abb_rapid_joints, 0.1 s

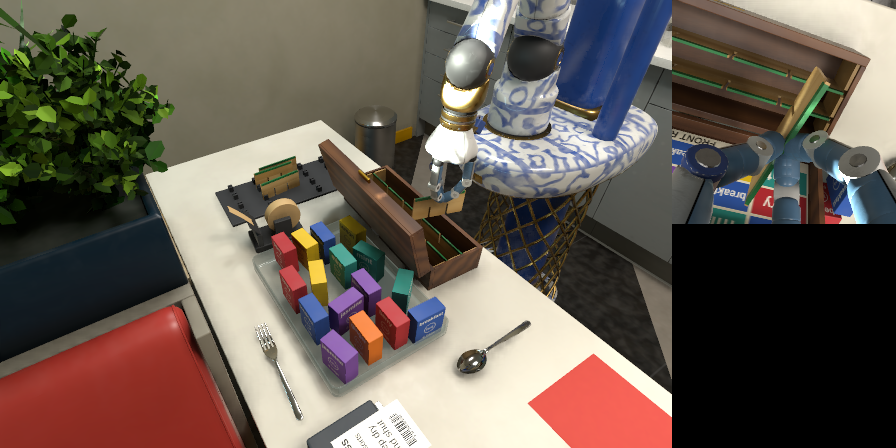R joints -19 15 1 126 -3 35 -53, 408 120 175, 6 0 -100, 25 97 2, 0, tips 0 -8 147, 6 5 146, -5 5 146. Torso joints 579. Base. Camera 904 584 674, -36 -66 -66, -86 51 -4
MoveAbsJ [-18.9,14.9,1.0,126.3,-2.6,35.3,-53.3], vmax, fine, tool0;
g_MoveTo 0.0;
Set_thumb [0.0,-8.0,146.9];
Set_index [5.7,4.9,146.0];
Set_middle [-4.6,5.0,146.0];
Set_torso [578.9];
Set_base [0.0,0.0,0.0];

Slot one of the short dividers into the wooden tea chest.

MoveAbsJ [-18.8,19.8,1.7,128.2,-4.0,28.1,-61.5], vmax, fine, tool0;
g_MoveTo 22.2;
Set_thumb [0.0,14.0,132.9];
Set_index [-18.2,-10.1,126.0];
Set_middle [19.2,-11.0,125.2];
